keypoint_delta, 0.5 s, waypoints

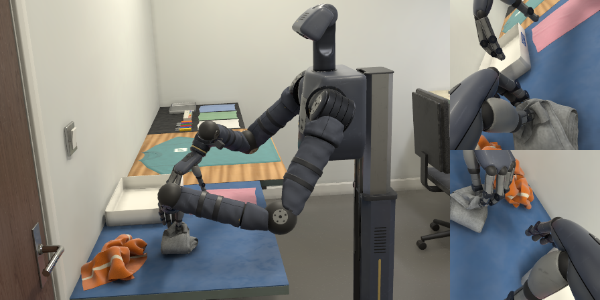R -159 618 1754, 0 100 0, -85 0 -52, 96, tips 15 -12 123, 21 106 124, 4 106 125, -12 106 121, -28 103 103. L -185 673 1597, -3 96 27, 11 28 -95, 2, tips 15 -44 124, 21 -62 126, 4 -60 126, -13 -54 121, -28 -56 109. Base. Camera 748, -1 26 97, 100 6 0

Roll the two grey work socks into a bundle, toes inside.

R500500500500500500500500499t500500500i500500500m500500500r500500500l500501500 L502526504497495520498495511t502484493i499510497m500506498l500501500 B500500500
